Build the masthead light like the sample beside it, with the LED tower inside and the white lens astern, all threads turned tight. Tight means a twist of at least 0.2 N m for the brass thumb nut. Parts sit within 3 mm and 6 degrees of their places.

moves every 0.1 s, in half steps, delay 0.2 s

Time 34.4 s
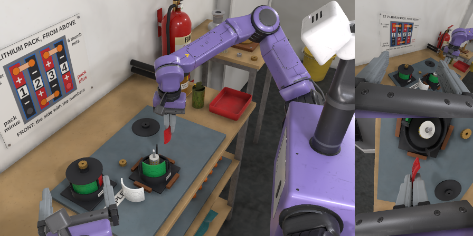C539 R491677456501600500400501507006e561606499 L451621353472507596596500528094e536651267

R492496459498458500500
R492498463498458500500
R495502468500462500500
R496506480500470500500
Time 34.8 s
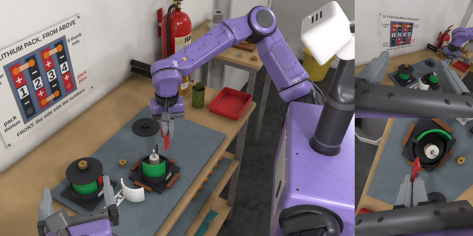C539 R489675447500600500402500479006e557605495 L451621353472507596596500528094e536651267

R497510488500478500500
hold
hold
hold
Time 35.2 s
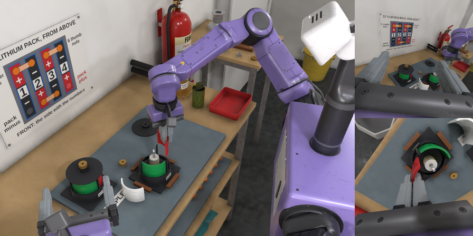C539 R489676443501600500409501459006e554606493 L451621353472507596596500528094e536651267

hold
R502504500500502500500
R504508498500504500500
R502514500
R500518500
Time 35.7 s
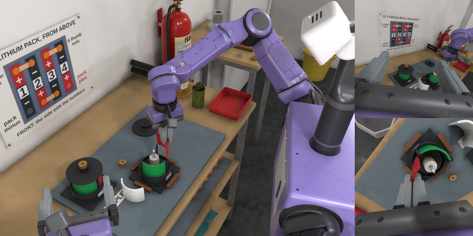C539 R488677443501600500409501458006e554606493 L451621353472507596596500528094e536651267

R500526500
R500534500
R498542500
R498546498
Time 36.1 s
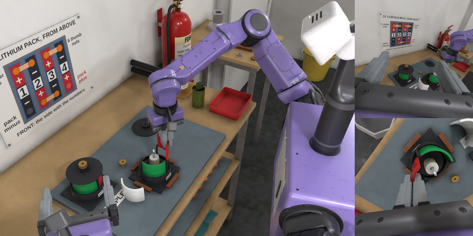C539 R489680443501600500409501459006e553607493 L451621353472507596596500528094e536651267

R498542498
R500536500
R500528500
R502524500
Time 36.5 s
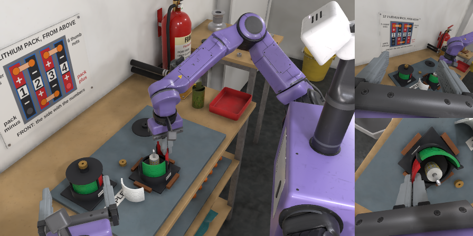C539 R488688442501600500409501459006e550610493 L451621353472507596596500528094e536651267

R500514500
hold
R500502500
hold
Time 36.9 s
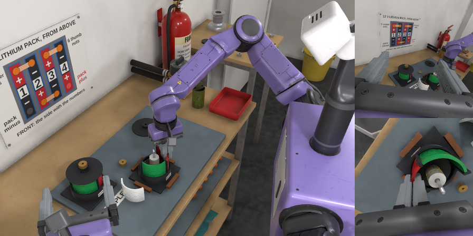C539 R488693442501600500409501459006e549612494 L451621353472507596596500528094e536651267

hold
R500502500500500500511
hold
hold
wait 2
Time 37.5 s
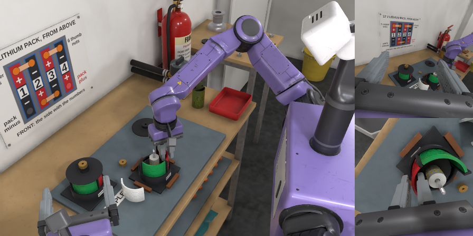C539 R488693442500600500409500459017e549612494 L451621353472507596596500528094e536651267

hold
R500480500
R500458500
R500428500500494500500
R498414498500486500507
R489412487500474500500e514470477
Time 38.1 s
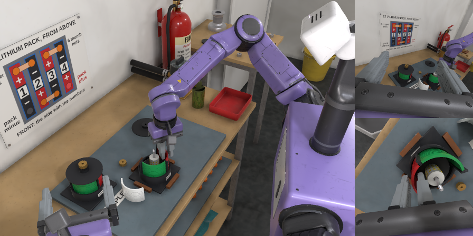C539 R488690442500600500409500459017e550611494 L451621353472507596596500528094e536651267

R477426472500466500500
R461456456500462500500
R448488441500462500500
R437522432500464500500
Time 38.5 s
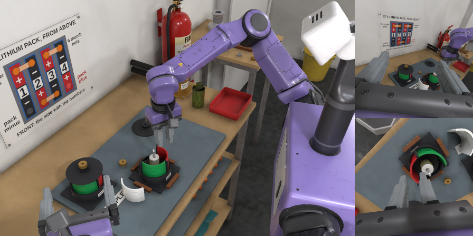C539 R487676441500600500414500449024e552606490 L451621353472507596596501528094e536651267

R432542426500466500500
R432554426500468500500
R434560426500468502500
R441562431498470502500
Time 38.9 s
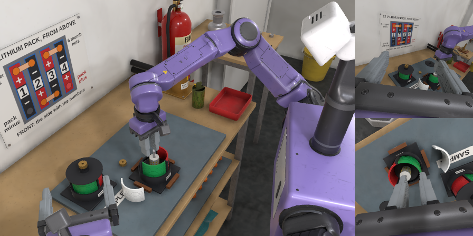C539 R475676428501600500431501428024e541609478 L451621353472507596596500528094e536651267

R448562441498472502500
R462554458498478502500
R475544474500484502500
R489526489500492502500
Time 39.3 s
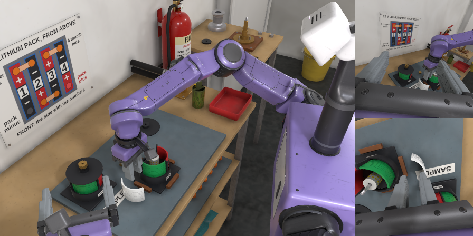C539 R464687415501600500446501416024e530619465 L451621353472507596596500528094e536651267

hold
hold
hold
R498512502
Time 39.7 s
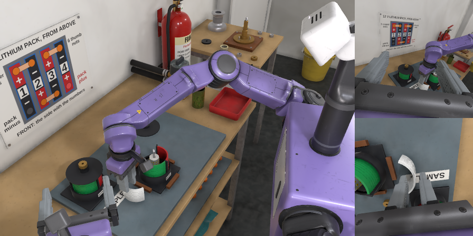C539 R461692412501600500453500412024e527623461 L451621353472507596596500528094e536651267

R498526500
R500536500
R500536500
R500528502
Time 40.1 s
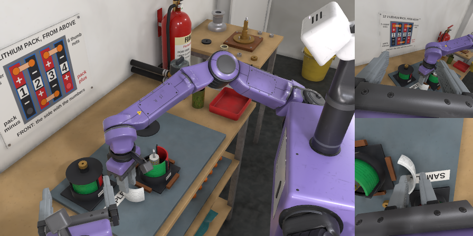C539 R461694412500600500452500412024e527624461 L451621353472507596596500528094e536651267

R500518502
hold
hold
hold
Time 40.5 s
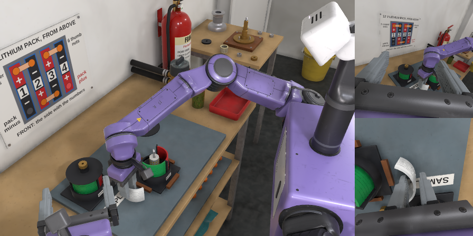C539 R461700412500600500452500412024e526627462 L451621353472507596596500528094e536651267

R502500500500500502482
hold
hold
R500498500
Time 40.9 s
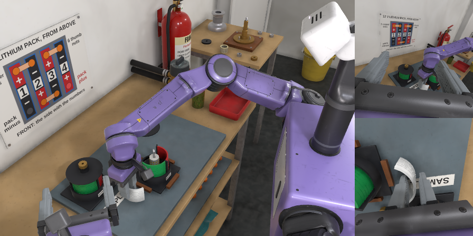C539 R461700412500600500452500412009e526627462 L451621353472507596596500528094e536651267

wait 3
R500480500500504500500e506486495
R500460502500510500500e510476495
R500446502500522500500
R502448504500534500500
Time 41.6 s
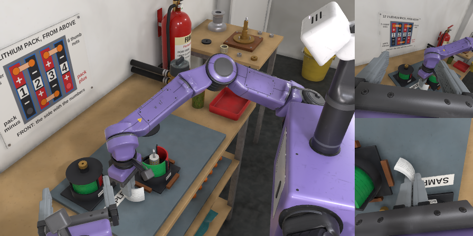C539 R461699412499600500452500412006e526626462 L451621353472507596596500528094e536651267

R503452510500540498500
R504456516500542500500
R506462521498542500500
R509464527498542500500
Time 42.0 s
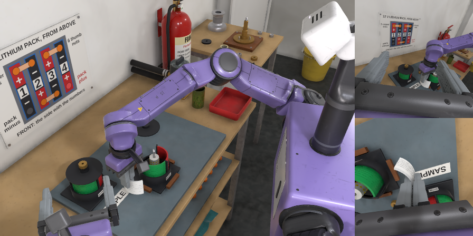C539 R461690413500600500436500423006e528621461 L451621353472507596596500528094e536651267

R509468531500542500500
R510468535500544500500
R510472537500544498500
R510472541500542498500
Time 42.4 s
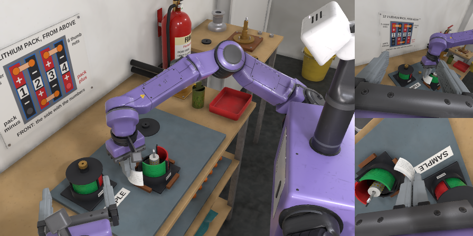C539 R462683417499600500418499443006e531617465 L451621353472507596596500528094e536651267

R512474543500542500500
R512474543500542500500
R512478545500542500500e524476524
R512480545500542500500
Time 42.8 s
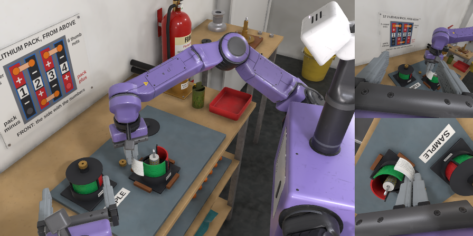C539 R464678425500600500405500469006e535613470 L451621353472507596596500528094e536651267

R512482543500542500500
R512484541500542498500
R510488537500542498500
R510494535500542500500
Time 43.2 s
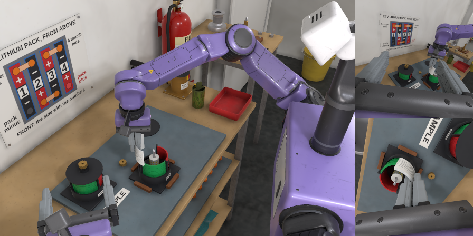C539 R467674433499600500400499496006e539609475 L451621353472507596596500528094e536651267

R509500533500542500500
R509504529500542500500
R506512523500542500500
R504518518500538500500
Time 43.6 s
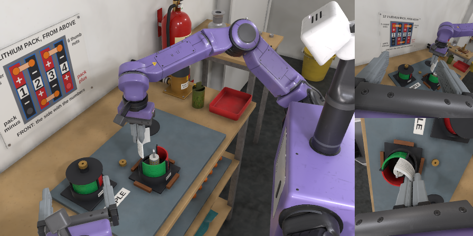C539 R468672440499600500403500523006e543608479 L451621353472507596596500528094e536651267

R503522510502530500500
R503520506500522500500
R500512502500512500500
hold
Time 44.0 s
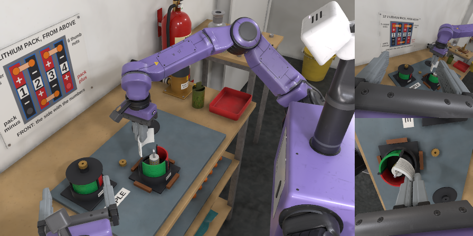C539 R469675443500600500412500547006e544608482 L451621353472507596596500528094e536651267

hold
hold
R500502500502500498500
R500506500
R500514500
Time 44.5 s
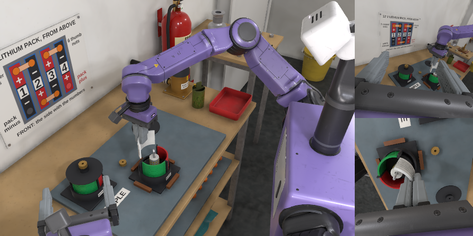C539 R469677444500600500414500551006e543608482 L451621353472507596596500528094e536651267

R500518500
R500526500
R502534500
R502544500
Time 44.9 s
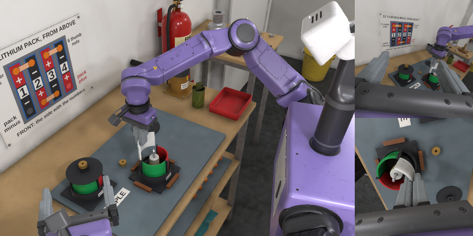C539 R469679444501600501414500551006e542609481 L451621353472507596596500528094e536651267

R502546500
R502542500
R502536500
R500528500
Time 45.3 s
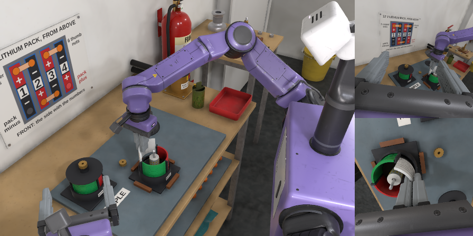C539 R469686444501600501414500551006e541612482 L451621353472507596596500528094e536651267

R500524500
hold
hold
hold
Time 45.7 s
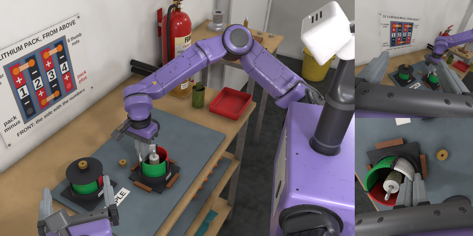C539 R470692443501600501414500551006e539614483 L451621353472507596596500528094e536651267

R500502500500500500511
hold
hold
hold
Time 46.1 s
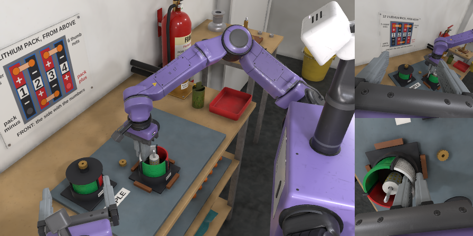C539 R470693443501600501414500551018e539614483 L451621353472507596596500528094e536651267

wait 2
R500478500e507486493
R500454502500502500500
R500436504503510506500
R501436508503520510500
R500456522504530516500
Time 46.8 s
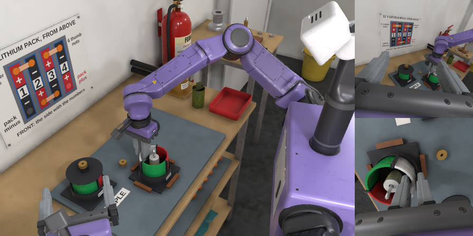C539 R469690444501600501414500552017e540612482 L451621353472507596596500528094e536651267

R500480540502536518529
R501500552502538518500
R502508558502536518500
R502512560502536520500
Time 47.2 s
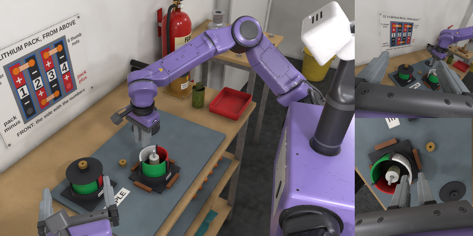C539 R470681447492600503425492565034e546607485 L451621353472507596596500528094e536651267

R502512560500536522500
R502514562498536520500
R502516562496536520500e535496531
R502516564496536520500
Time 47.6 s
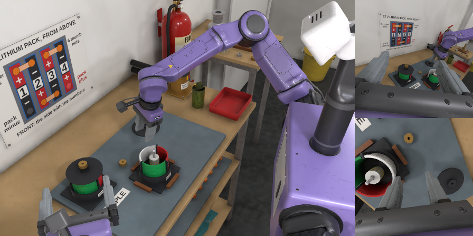C539 R470683458480598507444483581046e552606491 L451621353472507596596500528094e536651267

R502516564496536522500
R502516562494536523500
R502518560492534523500
R502520560492534521500
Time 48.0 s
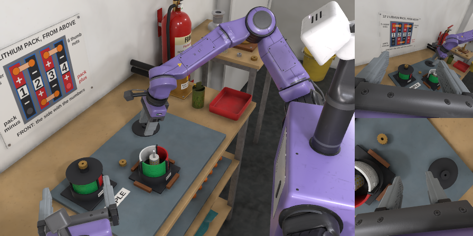C539 R470686470469595511467479592046e559606497 L451621353472507596596500528094e536651267

R502520560492534523500
R500522558490534523500
R499522554488532523500
R497526551488532523500
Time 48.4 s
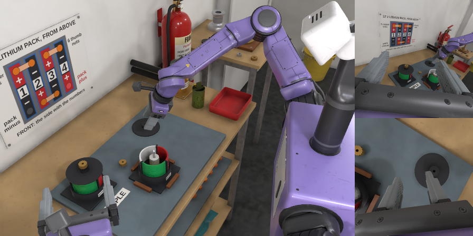C539 R471689482459590514492481598046e565608503 L451621353472507596596500528094e536651267

R495528549488532523500
R494532541486530523500
R493532533486528523500
R492528521490522519500e499516512
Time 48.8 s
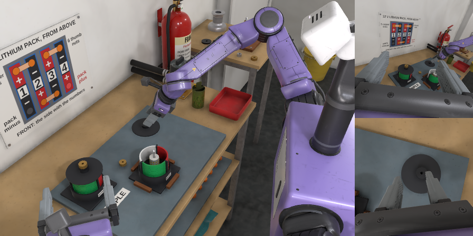C539 R470694491448584517515489598046e569611508 L451621353472507596596501528094e536651267

R493522511493516513500e492512505
R494512505495508507500e494506503
hold
hold
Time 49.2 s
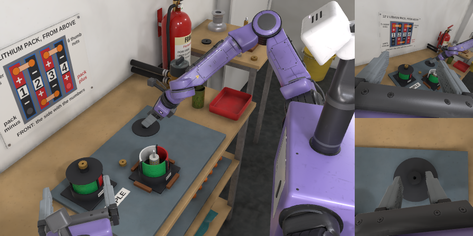C539 R469700496441578520530499595046e569614511 L451621353472507596596501528094e536651267

hold
R500500500
R498502500
R492508503
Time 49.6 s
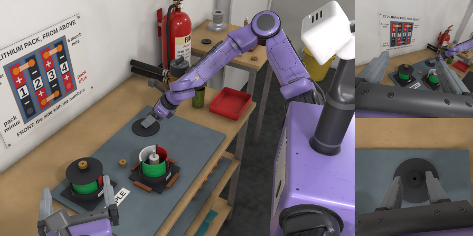C539 R468700496440578519532501595046e569615511 L451621353472507596596501528094e536651267

R488516505502500500500
R484522506
R482524506
R486518505
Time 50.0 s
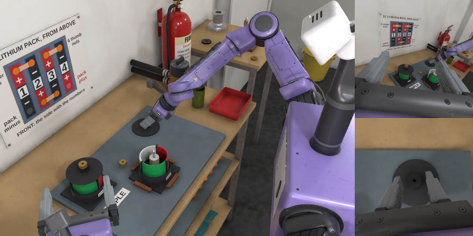C539 R467702497441578520532500595046e567615511 L451621353472507596596500528094e536651267

R492510503
hold
R500500500
hold
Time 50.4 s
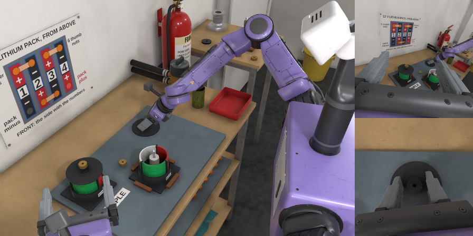C539 R464705498441578520532500595046e564617510 L451621353472507596596500528094e536651267

R500502500500500500460
R500500500500500500460
R500500500500500500460
R500502502500500500490
R500502502500500500490
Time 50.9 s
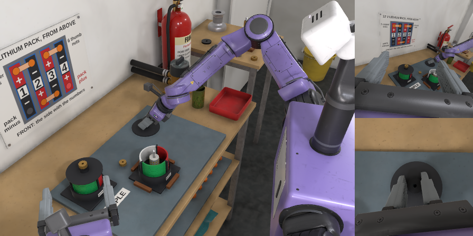C539 R464705498440578520532500595029e564617510 L451621353472507596596500528094e536651267

R500502502500500500490
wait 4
R500480500
R502458496
R505434473500498500500
R511426445500496500500
R516428418500494500500
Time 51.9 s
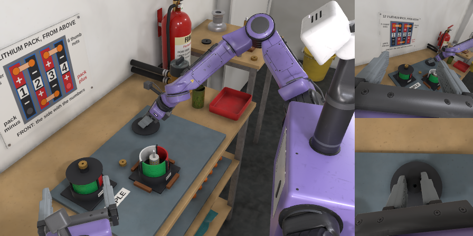C539 R464702498440578520532500595029e565616510 L451621353472507596596500528094e536651267

R519436404500492500500
R520444396500492500500
R520446394500494500500
R522448393500494498500
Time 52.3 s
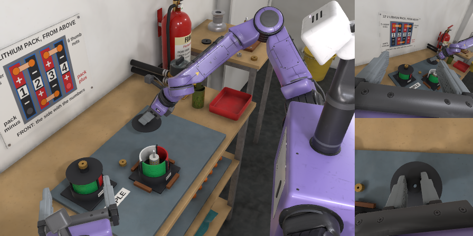C539 R467689485440578518528500596029e569609506 L451621353472507596596500528094e536651267

R522448393500494498500e495462454
R521450391500492500500e495464452
R523456389498492500500e491468451
R521466391498492500500
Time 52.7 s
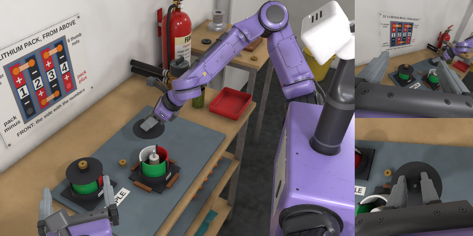C539 R471679465439578516525499597029e568602499 L451621353472507596596500528094e536651267

R520480400500492500500
R515502426500492500500
R510520455
R502520482498496500500
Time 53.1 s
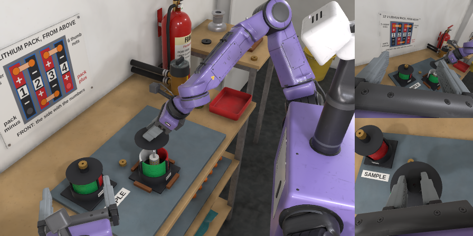C539 R475672444439578513520500598029e565596490 L451621353472507596596501528094e536651267

hold
hold
hold
hold
